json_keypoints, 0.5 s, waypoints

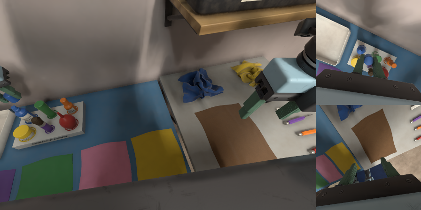R 314 -250 232, 2 0 -100, -15 -99 0, 70. L 519 407 140, 22 8 -97, 32 -95 -1, 24. Base. Head -8 56. Camera 198 -10 479, 55 -8 -83, -14 -99 0
{"right": {"points": [311.8, -250.0, 352.0, 320.3, -205.1, 232.2, 307.1, -294.5, 231.8]}, "left": {"points": [492.9, 397.5, 256.9, 526.0, 386.7, 140.0, 511.8, 428.2, 140.4]}, "base": [0.0, 0.0, 0.000], "head": [-0.139, 0.976]}

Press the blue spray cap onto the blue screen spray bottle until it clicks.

{"right": {"points": [311.8, -250.1, 352.2, 320.3, -205.3, 232.3, 307.0, -294.6, 232.0]}, "left": {"points": [490.0, 427.2, 235.5, 519.4, 428.8, 118.8, 512.5, 448.3, 119.1]}, "base": [0.0, 0.2, 0.000], "head": [-0.140, 0.975]}
